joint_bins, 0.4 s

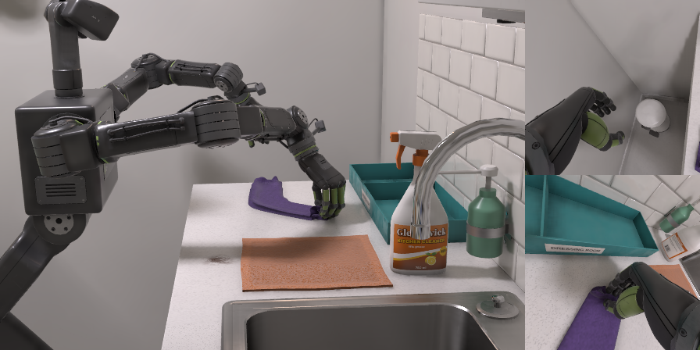R joints 100 9 -106 70 -106 83 -77, 606 -50 927, -5 11 -99, 76 -64 -11, 11, tips 15 32 124, 21 57 126, 4 60 125, -12 56 122, -28 58 110. L joints 127 68 -120 113 66 -87 88, 472 397 1003, 0 0 -100, -70 -72 0, 44, tips 15 -18 124, 21 -76 125, 4 -77 125, -12 -77 121, -28 -79 109. Torso joints 370. Base. Camera 369 -1656 1438, 5 97 -25, 100 -6 -2

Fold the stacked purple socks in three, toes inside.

128 128 128 131 128 129 131 0 128 132 128 128 122 127 128 123 128 128 123 128 128 123 128 128 128 128 128 128 128 128 118 128 128 128 128 128 128 128 128 128 128 128 128 128 128 128 128 128 128 128
